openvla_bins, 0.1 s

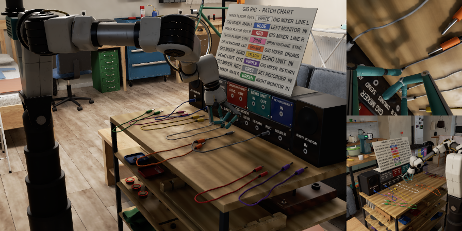R 203 67 1568, 29 84 46, -82 -4 58, 32, tips 0 -15 167, -33 -19 128, -12 7 167. Base. Camera 569, -2 -95 -31

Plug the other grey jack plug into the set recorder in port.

129 131 130 128 128 128 49 128 128 128 127 127 127 128 128 128 128 128 128
